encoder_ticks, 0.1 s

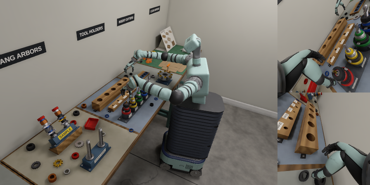R joints 75 49 -45 70 98 -75 14, 678 -197 113, 0 1 -100, 80 60 0, 62, tips 12 2 105, 20 77 105, 5 76 106. L joints 74 93 -55 96 127 -67 5, 551 369 201, -1 0 -100, -83 55 1, 63, tips 13 -2 104, 20 -76 106, 6 -77 105. Torso joints 186. Base. Camera 254 1501 1002, 15 -82 -55, -97 -22 6
2906,2610,1532,2839,3166,1199,2210,62,12,2,105,20,77,105,5,76,106,2895,3111,1417,3135,3493,1286,2102,63,13,-2,104,20,-76,106,6,-77,105,186,0,0,2048

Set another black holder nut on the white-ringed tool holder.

2907,2597,1525,2764,3108,1238,2237,62,12,1,104,20,76,105,5,77,106,2895,3111,1417,3135,3493,1286,2102,63,12,-1,104,20,-77,106,6,-77,105,186,0,0,2048
